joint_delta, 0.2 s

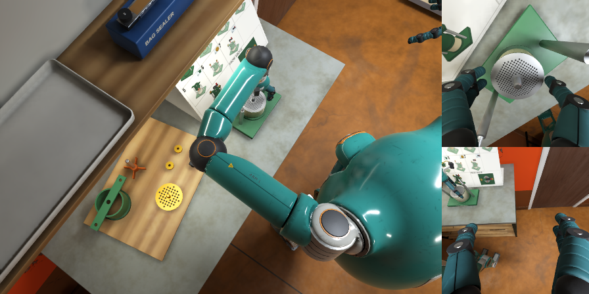R joints 4 73 68 136 103 -98 110, 320 -375 312, 66 25 -71, 35 -94 0, 126, tips 0 -75 146, 12 74 147, -12 74 147. L joints 94 44 -70 92 -92 91 -52, 492 78 77, -2 1 -100, -50 -87 0, 100, tips 0 59 146, 12 -58 147, -12 -58 147. Torso joints 456. Base. Camera 159 435 1048, 25 -17 -95, -58 -81 -1

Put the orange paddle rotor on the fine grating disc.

Rt500500500i500500500m500500500 L508503505501508508501501i500500500m500500500 B500500500
